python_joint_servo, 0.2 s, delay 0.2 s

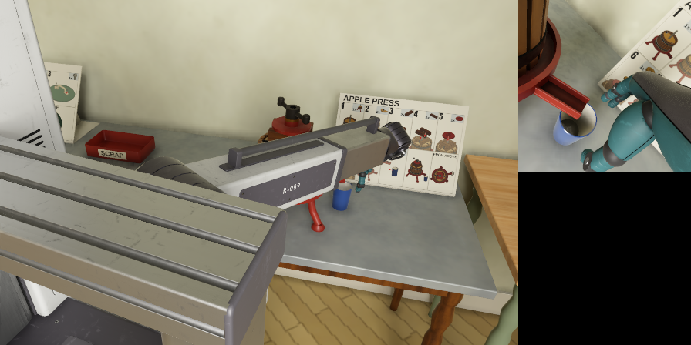R joints 26 81 175 36 -68 -62, 710 -191 98, -7 11 -99, 88 48 -1, 75, tips 15 2 122, 24 93 122, 7 93 123, -9 31 78, -18 32 70. Torso joints 635. Base. Camera -367 -279 771, 79 29 -53, 36 -93 3
arm.servo_j([0.447, 1.417, 0.175, 0.631, -1.180, -1.083])
arm.gripper.move(0.075)
arm.move_thumb(0.015, 0.002, 0.122)
arm.move_index(0.024, 0.093, 0.122)
arm.move_middle(0.007, 0.093, 0.123)
arm.move_ring(-0.009, 0.031, 0.078)
arm.move_little(-0.018, 0.032, 0.070)
torso.move(0.635)
base.move(0.000, 0.000, 0.000)

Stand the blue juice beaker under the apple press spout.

arm.servo_j([0.478, 1.526, 0.197, 0.614, -1.287, -1.041])
arm.gripper.move(0.076)
arm.move_index(0.024, 0.092, 0.122)
arm.move_little(-0.018, 0.033, 0.071)
